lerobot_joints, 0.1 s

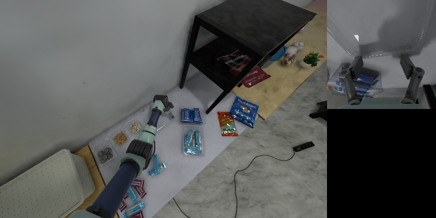R joints -37 31 55 -16 -77 51, 476 284 16, 29 -12 -95, 19 98 -7, 80. Torso joints 288. Base. Camera 236 49 799, 25 34 -91, 81 -59 0
{"j1.pos": -37.5, "j2.pos": 30.7, "j3.pos": 55.3, "j4.pos": -16.3, "j5.pos": -77.1, "j6.pos": 50.5, "grip.pos": 83, "t1.pos": 288.5, "forward.pos": 0.0, "left.pos": 0.0, "turn_left.pos": 0.0}

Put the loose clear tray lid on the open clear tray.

{"j1.pos": -37.3, "j2.pos": 29.4, "j3.pos": 57.1, "j4.pos": -15.4, "j5.pos": -77.0, "j6.pos": 47.7, "grip.pos": 83, "t1.pos": 288.3, "forward.pos": 0.0, "left.pos": -0.1, "turn_left.pos": 0.0}
